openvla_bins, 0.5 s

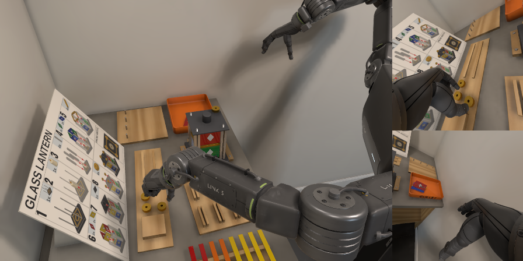R 286 -271 1021, 1 77 63, -85 -33 42, 81, tips 13 -10 103, 18 89 104, 3 90 105, -11 90 102, -24 88 86. L -94 172 783, 1 77 64, 86 32 -40, 22, tips 12 -15 104, 13 -63 105, 6 -36 62, -8 -34 56, -18 -33 50. Base. Camera 695, -1 -77 -64

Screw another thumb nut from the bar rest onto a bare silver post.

128 128 128 128 128 128 255 128 128 128 128 128 128 128 128 128 128 128 128 128 128 128 128 134 133 128 128 128 70 128 128 128 128 128 128 128 128 128 128 128 128 128 128 128 128 128 128
